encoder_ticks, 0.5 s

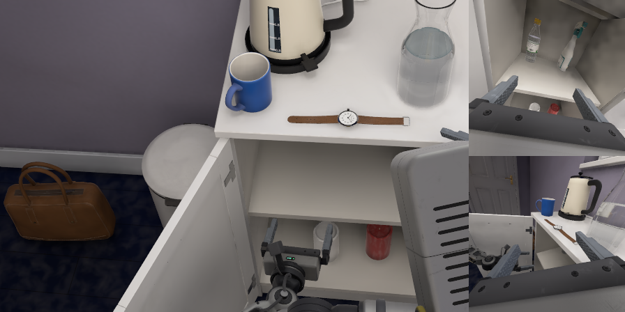R joints 48 17 -29 139 -129 72 0, 368 37 428, 46 88 -14, 86 -40 33, 110. L joints -29 60 -17 129 -54 -36 -76, 404 280 117, 98 -10 -20, -8 -99 7, 110. Torso joints 73. Camera -414 151 1503, 58 17 -80, 15 -98 -11
2591,2237,1719,3628,583,2871,2046,110,1716,2728,1859,3512,1432,1638,1185,110,73

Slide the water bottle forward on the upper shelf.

2589,2238,1719,3628,582,2870,2045,110,1800,2710,1822,3490,1494,1620,1129,71,74
